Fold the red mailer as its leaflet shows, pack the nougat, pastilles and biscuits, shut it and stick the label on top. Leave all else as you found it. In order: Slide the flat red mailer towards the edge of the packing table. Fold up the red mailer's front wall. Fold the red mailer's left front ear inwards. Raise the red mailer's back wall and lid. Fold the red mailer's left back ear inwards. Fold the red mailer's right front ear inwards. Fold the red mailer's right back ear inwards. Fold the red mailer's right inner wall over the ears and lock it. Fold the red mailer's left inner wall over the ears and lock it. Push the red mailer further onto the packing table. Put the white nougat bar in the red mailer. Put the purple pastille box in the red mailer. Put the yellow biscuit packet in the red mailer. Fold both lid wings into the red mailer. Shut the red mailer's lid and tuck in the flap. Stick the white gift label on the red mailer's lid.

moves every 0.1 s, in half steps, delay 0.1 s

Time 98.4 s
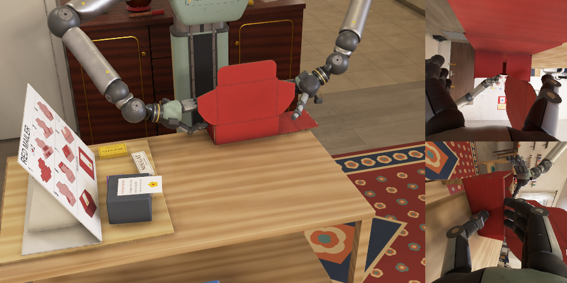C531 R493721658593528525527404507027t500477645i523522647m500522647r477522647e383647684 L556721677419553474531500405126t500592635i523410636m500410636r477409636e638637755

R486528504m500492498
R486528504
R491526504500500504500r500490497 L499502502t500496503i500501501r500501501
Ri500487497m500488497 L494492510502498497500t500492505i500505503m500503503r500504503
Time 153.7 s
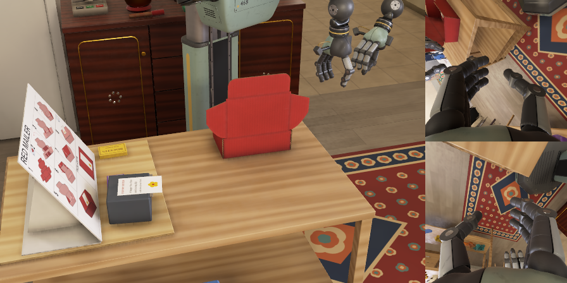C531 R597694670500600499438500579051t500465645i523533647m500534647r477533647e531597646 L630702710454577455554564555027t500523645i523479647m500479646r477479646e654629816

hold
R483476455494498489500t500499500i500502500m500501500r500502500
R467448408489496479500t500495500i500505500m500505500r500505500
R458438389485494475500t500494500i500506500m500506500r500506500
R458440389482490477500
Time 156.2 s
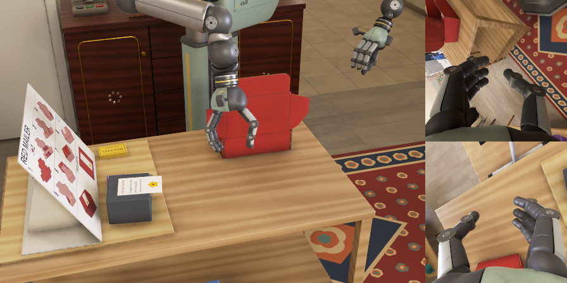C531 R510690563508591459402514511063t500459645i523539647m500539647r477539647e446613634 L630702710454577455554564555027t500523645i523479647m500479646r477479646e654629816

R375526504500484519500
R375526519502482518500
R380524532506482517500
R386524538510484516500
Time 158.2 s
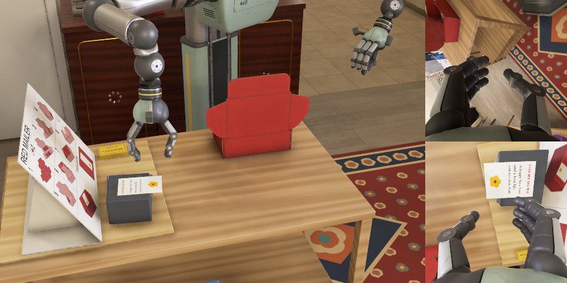C531 R459700573497597474401493487063t500459645i523539647m500539647r477539647e420630651 L630702709454577455554564555027t500523645i523479647m500479646r477479646e654630816

R484502508504500501500e501494497
R484502508504500501500e500494500
R482502508504498501500
R481502506
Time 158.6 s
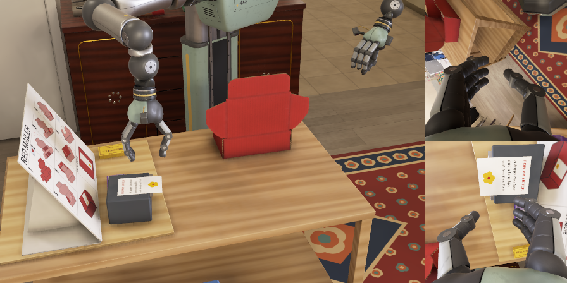C531 R455700574497597478401494486063t500459645i523539647m500539647r477539647e419630651 L630702709454577455554564555027t500523645i523479647m500479646r477479646e654629816

R481502506504500501500
R483502506e497492499
R484504508504500501500
R484502508504500499500
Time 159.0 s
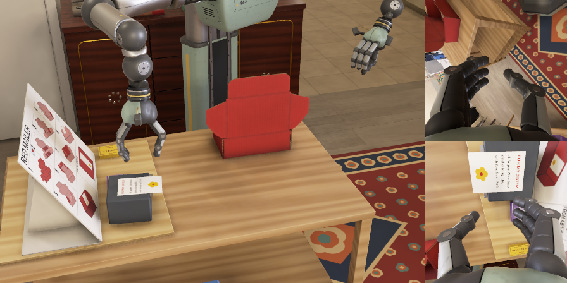C531 R451701575497598480401494485063t500459645i523539647m500539647r477539647e418629652 L630702709454577455554564555027t500523645i523479647m500479646r477479646e654629816

R482502508504500501500
R484502508504500501500
R484504508506498500500
R483504506
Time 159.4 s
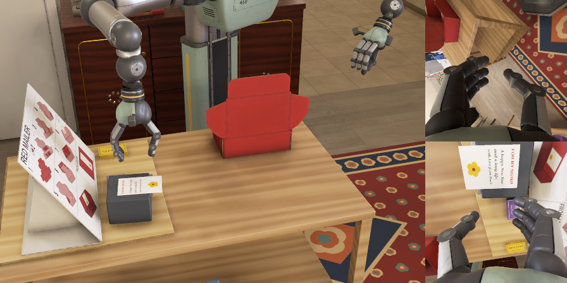C531 R448702576497599484401495485063t500459645i523539647m500539647r477539647e418628653 L630702709454577455554564555027t500523645i523479647m500479646r477479646e654629816

R484504508504500499500
R482502508504500499500
R472504511508500499500
R455508515513500500500
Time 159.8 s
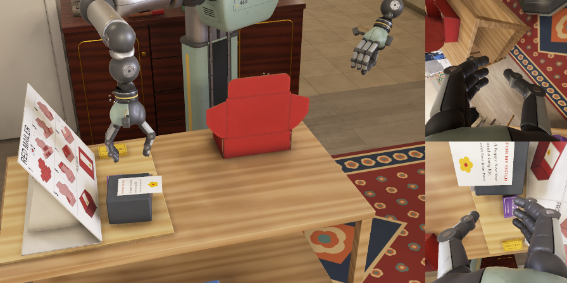C531 R444703577499599487401497484063t500459645i523539647m500539647r477539647e417627653 L630702709454577455554564555027t500523645i523479647m500479646r477479646e654629816

R441512520516498499500e506482498
R434512522516498499500e509470495 Le498500501
R446510520514498497500e510472492
R467504513e508482493
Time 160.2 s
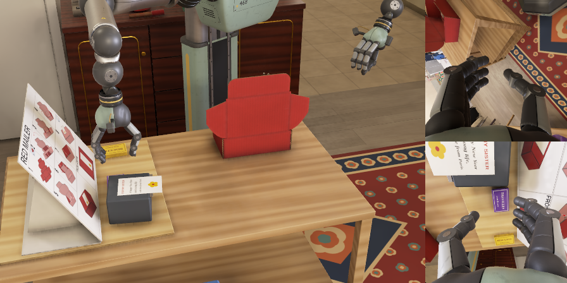C531 R433705581500600497401499484063t500459645i523539647m500539647r477539647e418623653 L630702709454577455554564555027t500523645i523479647m500479646r477479646e654629816

hold
hold
hold
hold
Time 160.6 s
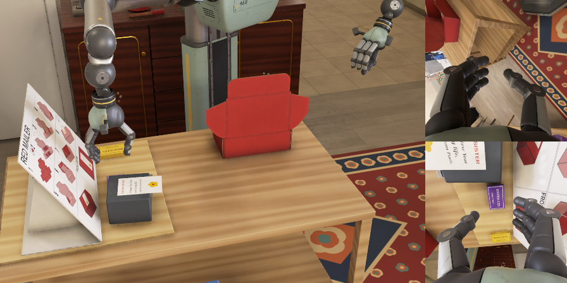C531 R430705582501600500401501483063t500459645i523539647m500539647r477539647e418621652 L630702709454577455554564555027t500523645i523479647m500479646r477479646e654629816

hold
R501502508
hold
hold
hold
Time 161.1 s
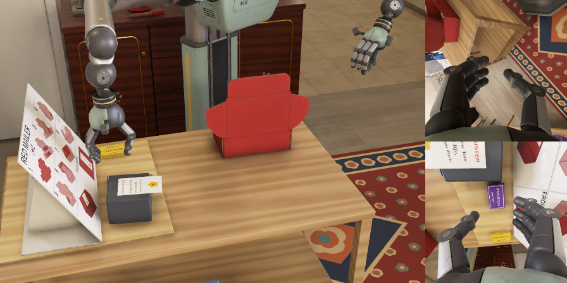C531 R431706582501600500401501483063t500459645i523539647m500539647r477539647e418620653 L630702709454577455554564555027t500523645i523479647m500479646r477479646e654629816

R499532504t500497500i500504500m500503500r500504500
R497562505t500495500i500505500m500505500r500505500e506500494
R496572506e508506491
R497564503e506518492
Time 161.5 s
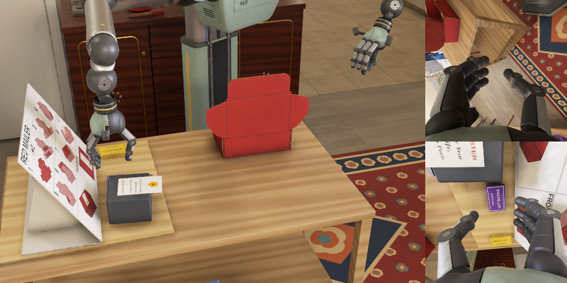C531 R430712583501600500401501483067t500457645i523542647m500542647r477542647e419620652 L630702710454577455554564555027t500523645i523479647m500479646r477479646e654629816

R500554500
R499546503r500501500
R499538503
R501536504t500502500i500498500m500499500r500498500
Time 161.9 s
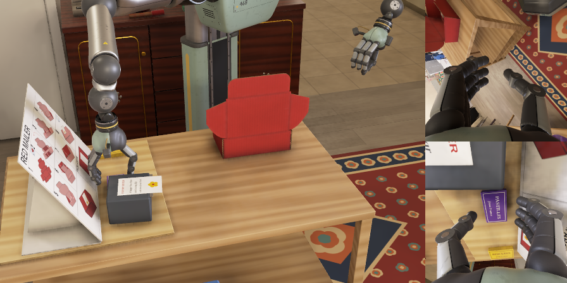C531 R430724583501600500401501483072t500454645i523544647m500544647r477544647e420625651 L630702709454577455554564555027t500523645i523479647m500479646r477479646e654629816

R501520502t500505500i500495500m500495500r500495500
hold
Rt500505500i500495500m500495500r500495500
Rt500505500i500495500m500495500r500495500
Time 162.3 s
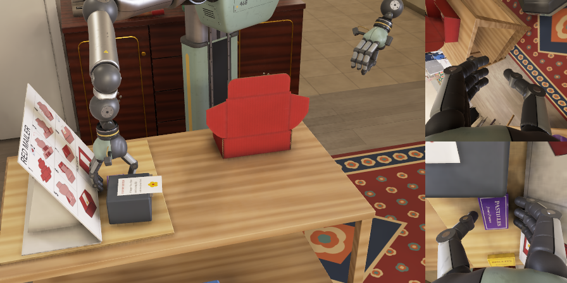C531 R430729583501600500401501483065t500458645i523540647m500541647r477540647e420628650 L630702709454577455554564555027t500523645i523479647m500479646r477479646e654629816

Rt500505500i500495500m500495500r500495500
Rt500505500i500495500m500495500r500495500
Rt500505500i500495500m500495500r500495500
Rt500505500i500495500m500495500r500495500
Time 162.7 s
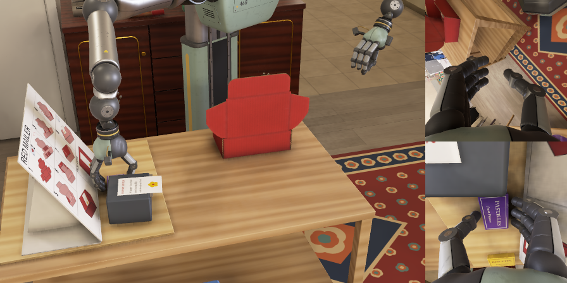C531 R430729583501600500401501483055t500463645i523535647m500535647r477535647e420628650 L630702709454577455554564555027t500523645i523479647m500479646r477479646e654629816

Rt500505500i500495500m500495500r500495500
Rt500505500i500495500m500495500r500495500
Rt500499500i500499500m500498500r500499500
Rt500504499i500499499r500498499
Rt500508498i500497499m500497499r500497499
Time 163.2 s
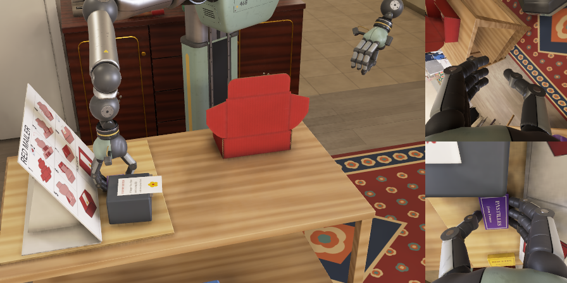C531 R430729583501600500401501483048t500465645i523530647m500530647r477531647e420628650 L630702709454577455554564555027t500523645i523479647m500479646r477479646e654629816

Rt500512498i500495499m500496499r500495499
Rm500495499
R499496504r500494499
R499470504i500494499m500494499
R501442504
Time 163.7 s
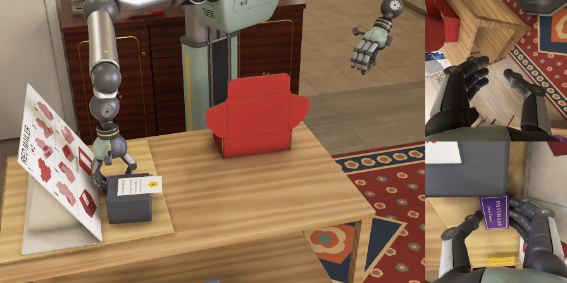C531 R430729583501600500401501483045t500467645i523530646m500530647r477530647e420628650 L630702709454577455554564555027t500523645i523479647m500479646r477479646e654629816

R501426504
R499426504e500452506
R499428504500498500500e506442504
R506432511500500500500e509430508
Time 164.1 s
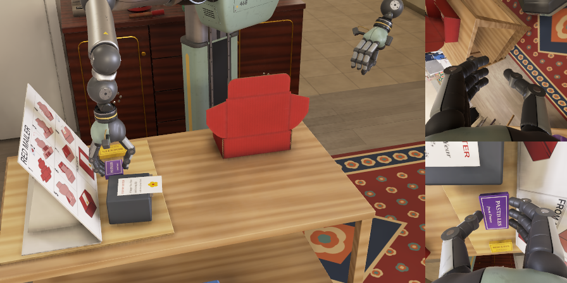C531 R430715583500600500401500483045t500467645i523530646m500530647r477530647e419618652 L630702710454577455554564555027t500523645i523479647m500479646r477479646e654629816

R531448542500508500500e503414527
R555464581500516500500e491414547
R565472605502530499500
R567474606501542497500
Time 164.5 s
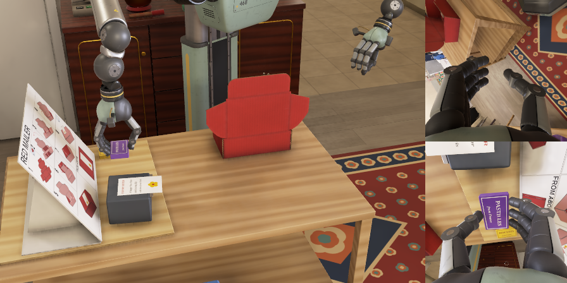C531 R436703591500600500401500489045t500467645i523530646m500530647r477530647e419601658 L630702709454577455554564555027t500523645i523479647m500479646r477479646e654629816

R570476601501548497500
R577476596502550499500
R585474589502550499500
R593474581501550497500
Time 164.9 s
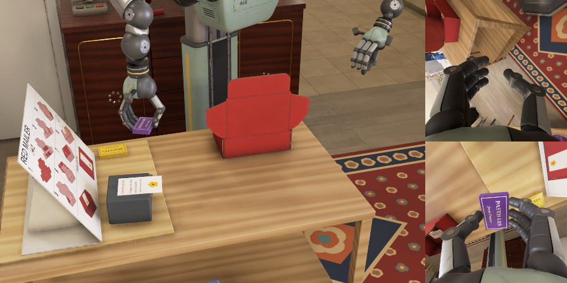C531 R452697613500600500403500523045t500467645i523530646m500530647r477530647e414594670 L630702710454577455554564555027t500523645i523479647m500479646r477479646e654629816

R598474577500550500500e506494494
R598474572502550499500e521490476
R602474565501550497500e532484464
R607474555501548497500e541494446
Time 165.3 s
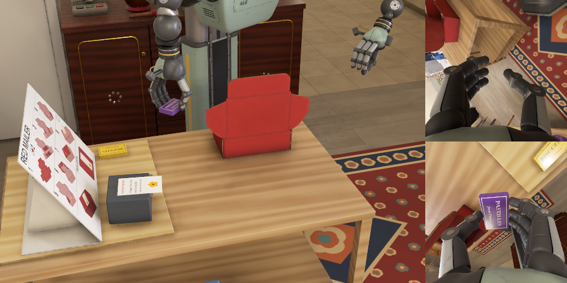C531 R472691630500600499418500557045t500467645i523530646m500530647r477530647e415592669 L630702710454577455554564555027t500523645i523479647m500479646r477479646e654629816

R605478547502544499500e552496436
R598480541501542497500e569468449
R601476536501544497500e588436462
R612472532501548497500
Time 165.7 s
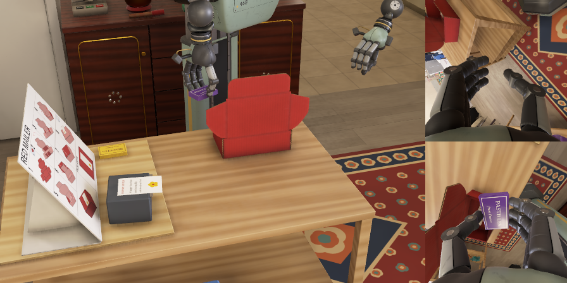C531 R494685640499600499441500581045t500467645i523530646m500530647r477530647e427589657 L630702709454577455554564555027t500523645i523479647m500479646r477479646e654629816

R623476526501546497500
R627478518501542497500
R623488513501530497500e616474469
R615504510501516497500e604514452
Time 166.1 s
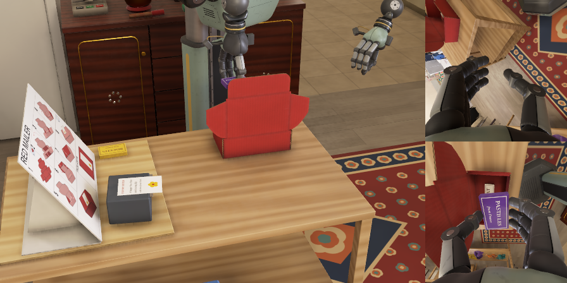C531 R519680646499600499472500596045t500467645i523530646m500530647r477530647e453573651 L630702710454577455554564555027t500523645i523479647m500479646r477479646e654629816

R593534507501508496500e588544441
R554574505e565570436
R522606501e548576444
R506622498501500497500e544572456
